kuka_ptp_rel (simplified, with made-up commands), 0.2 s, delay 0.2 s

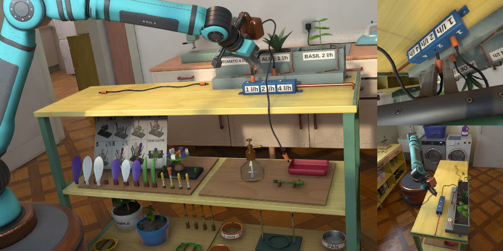R joints 88 25 83 46 46 -61, 211 -940 882, 54 -49 -69, 75 65 12, 12. Camera -1193 -822 1154, 95 9 -31, 4 -99 -14

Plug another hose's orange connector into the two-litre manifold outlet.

PTP_REL {A1 0.68, A2 2.85, A3 -4.01, A4 2.56, A5 6.63, A6 -8.76}
GRIP(0.0)
